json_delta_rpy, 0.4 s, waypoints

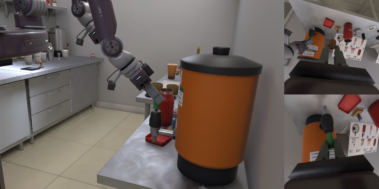R 566 -179 216, 68 5 -73, -4 100 3, 21. L 424 46 328, 61 -24 -76, 37 93 1, 21. Base. Camera 434 -897 430, 11 96 -27, 99 -10 4

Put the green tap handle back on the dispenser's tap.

{"right": {"position": {"x": 0.0, "y": -0.8, "z": -9.5}, "grip": 0.00}, "left": {"position": {"x": -0.3, "y": -0.1, "z": 0.1}, "grip": 0.18}, "base": {"forward": 0.0, "left": 0.3, "turn_left": 0.0}}
